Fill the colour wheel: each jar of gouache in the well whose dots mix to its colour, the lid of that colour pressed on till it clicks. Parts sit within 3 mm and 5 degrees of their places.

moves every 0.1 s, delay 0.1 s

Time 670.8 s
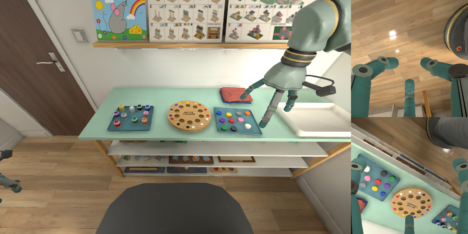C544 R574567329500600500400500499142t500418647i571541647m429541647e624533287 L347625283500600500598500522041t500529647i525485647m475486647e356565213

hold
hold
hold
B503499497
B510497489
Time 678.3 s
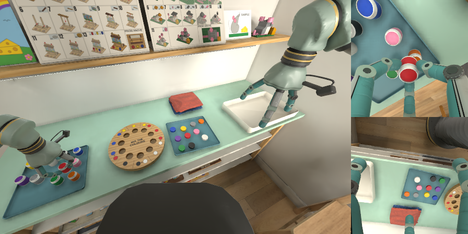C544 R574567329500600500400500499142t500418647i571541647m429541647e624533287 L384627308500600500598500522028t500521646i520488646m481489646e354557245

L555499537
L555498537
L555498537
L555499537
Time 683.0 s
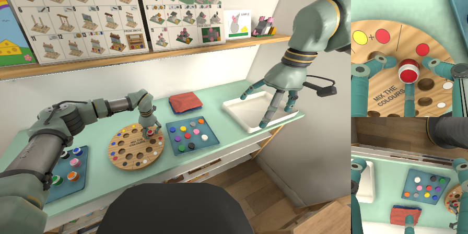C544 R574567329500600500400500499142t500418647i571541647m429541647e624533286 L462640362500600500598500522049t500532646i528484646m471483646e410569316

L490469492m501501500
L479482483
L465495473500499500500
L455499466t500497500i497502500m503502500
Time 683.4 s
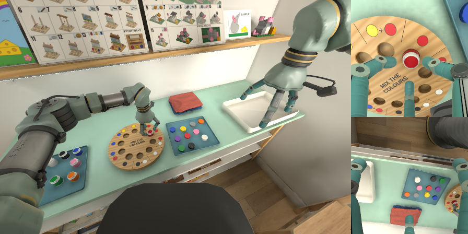C544 R574567329500600500400500499142t500418647i571541647m429541647e624533286 L459632360500600500598500522048t500532646i528484646m472484646e406563315

L449499462500498500500t500496499i495503499m504502499
L448499460t500498500i498501500m502501500
L448499460t500496499i495503499m505503499
L449499459499499500500t500490497i488507495m512507495
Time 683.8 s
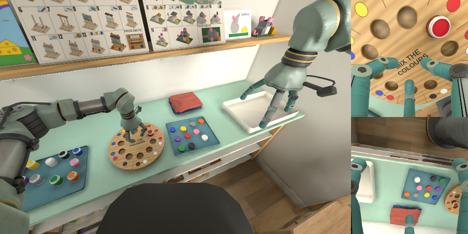C544 R574567329500600500400500499142t500418647i571541647m429541647e624533286 L444632349500600501597500523041t500529646i525486646m475486646e389563305

L449499460t500498499i496502499m503502499
L449499460499498500500t500503502i504498502m496498502
L448499460
L448499460
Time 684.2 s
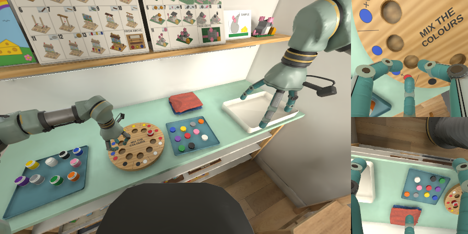C544 R574567329500600500400500499142t500418647i571541647m429541647e624533286 L426632335500600500597500524031t500525645i520488645m480489644e373561290

L449499460500499500500t500501500
L449499460
L449499460500498500500
L449499461
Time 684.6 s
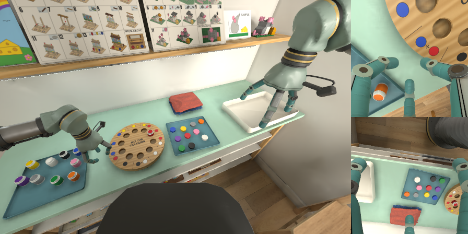C544 R574567329500600500400500499142t500418647i571541647m429541647e624533286 L408632322500600500597500526041t500529647i525486647m475486647e361560270

L451499462499498500500
L454499465
L463499471
L473499478
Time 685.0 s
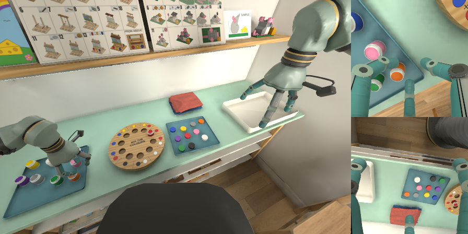C544 R574567329500600500400500499142t500418647i571541647m429541647e624533287 L391632309500600500596500528041t500529647i525486647m475486647e355557250

L485498487
hold
L499498499
hold
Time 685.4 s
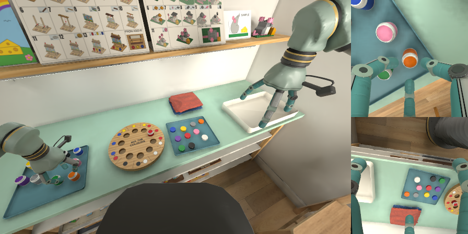C544 R574567329500600500400500499142t500418647i571541647m429541647e624533287 L383632303500600500596500528041t500529647i525486647m475486647e353556242

hold
hold
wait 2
L502499500
hold
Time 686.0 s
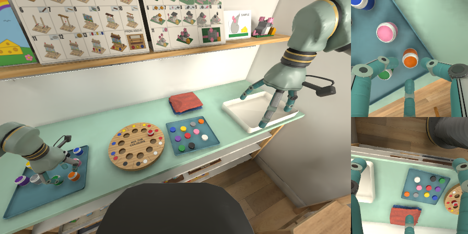C544 R574567329500600500400500499142t500418647i571541647m429541647e624533287 L383632303500600500596500528041t500529647i525486647m475486647e353556242

hold
hold
hold
L501509498
L501519498
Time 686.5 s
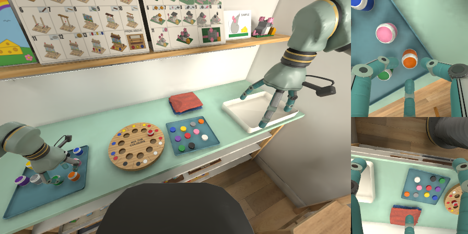C544 R574567329500600500400500499142t500418647i571541647m429541647e624533287 L383632304500600500596500528041t500529647i525486647m475486647e353556242

L501525498
L501522499
L500515499
L501509498
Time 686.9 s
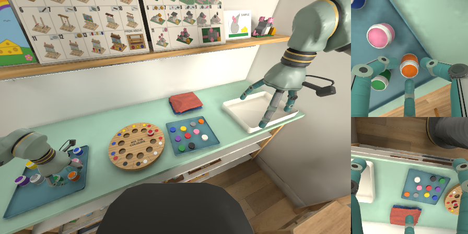C544 R574567329500600500400500499142t500418647i571541647m429541647e624533287 L384640303500600499596500528041t500529647i525486647m475486647e354558244

L500503499
hold
hold
Lt500496500i496502500m504502500
Lt500495500i495503500m505503500
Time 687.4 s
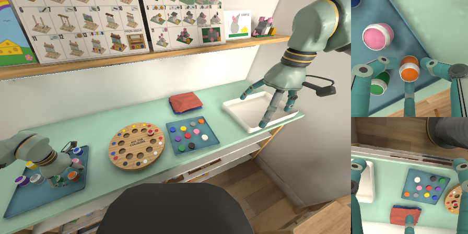C544 R574567329500600500400500499142t500418647i571541647m429541647e624533287 L384642303500600500596500528041t500529647i525486647m475486647e354558244

Lt500495500
Lt500495500i495503500m505503500
Lt500495500i495503500m505502500
Lt500495498i492505497m508504497
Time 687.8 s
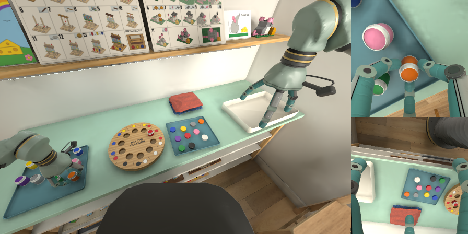C544 R574567329500600500400500499142t500418647i571541647m429541647e624533287 L384642303500600500596500528031t500524647i521488647m480488647e354558244

Lt500489495i485509492m515509492
Lt500484492i478512487m521513487
L501497499i479511488m520512488
L503487501
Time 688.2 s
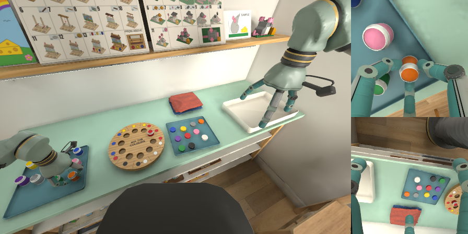C544 R574567329500600500400500499142t500418647i571541647m429541647e624533287 L384642303500600500596500528028t500522646i519489647m481489646e354558244

L507475506m519511489
L518466516
L529464527
L539471537
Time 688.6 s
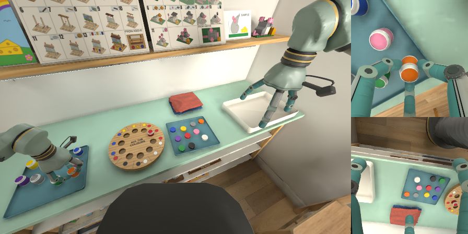C544 R574567329500600500400500499142t500418647i571541647m429541647e624533287 L387634307500600500596500528028t500522646i519489647m481489646e354558246

L544480543
L547489546
L548494546
L547497545501499500500e529504562
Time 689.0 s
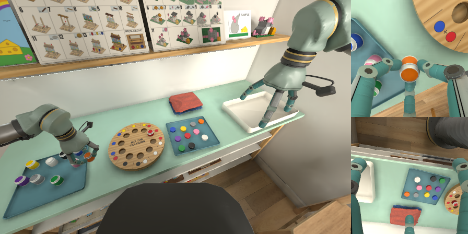C544 R574567329500600500400500499142t500418647i571541647m429541647e624533287 L402628321500600499596500528028t500522646i519489647m481489646e358559263

L547498545e532502559
L547499545
L547499545
L547499545
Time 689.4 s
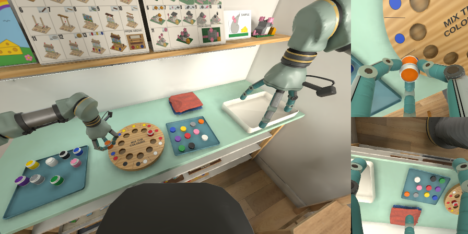C544 R574567329500600500400500499142t500418647i571541647m429541647e624533286 L418628337500600500596500529028t500522646i519489647m481489646e369560284

L547498546
L547498546
L546498545
L545499543
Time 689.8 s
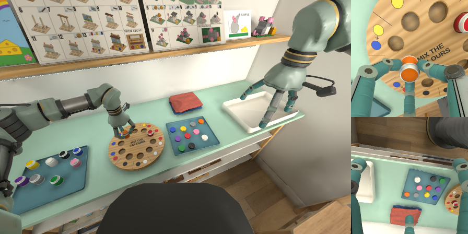C544 R574567329500600500400500499142t500418647i571541647m429541647e624533286 L434628353500600500596500529028t500522646i519489647m481489646e384561301

L542499540i481512489
L534499533
L525498524
L513498513
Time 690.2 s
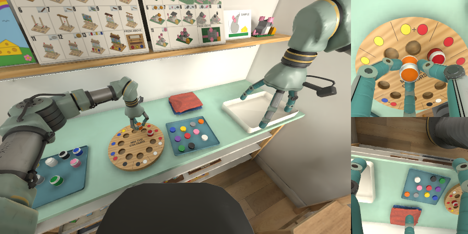C544 R574567329500600500400500499142t500418647i571541647m429541647e624533286 L448628367500600500596500529028t500522646i519489647m481489646e401561313

L506498505
hold
hold
hold
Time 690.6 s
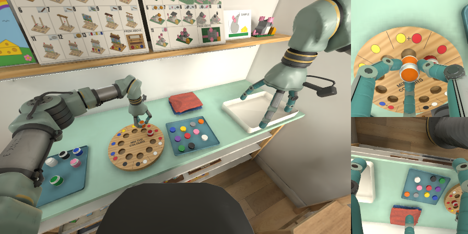C544 R574567329500600500400500499142t500418647i571541647m429541647e624533286 L451628370500600500596500529028t500522646i519489647m481489646e406561315

hold
hold
L498499498
hold
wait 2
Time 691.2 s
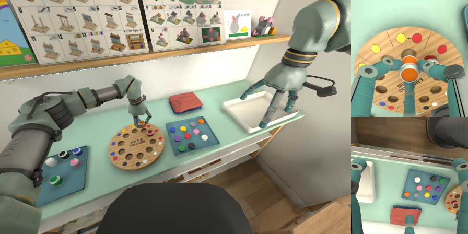C544 R574567329500600500400500499142t500418647i571541647m429541647e624533286 L451628369500600500596500529028t500522646i519489647m481489646e405561315

hold
L499510499
L499520499
L499526499
L499522499
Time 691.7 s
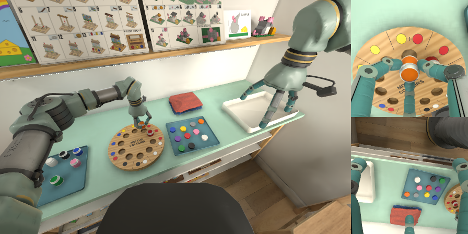C544 R574567329500600500400500499142t500418647i571541647m429541647e624533286 L450631370500600500596500528028t500522646i519489647m481489646e406563315

L499517499
L499514498
L499510499
L499507499t500488495i485509492m514508493
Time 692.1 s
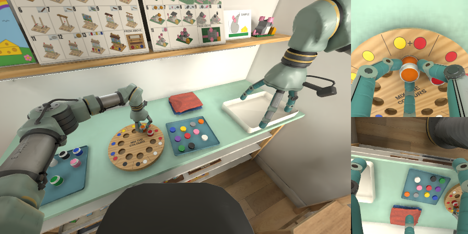C544 R574567329500600500400500499142t500418647i571541647m429541647e624533286 L450638370500600500596500528028t500522646i519489647m481489646e407567315

L499503499t500496499i495503498m505503498
L500501499t500501500i501500500m499500500
Lt500502500i502499500m498499500
Lt500503500i502499500m497499500
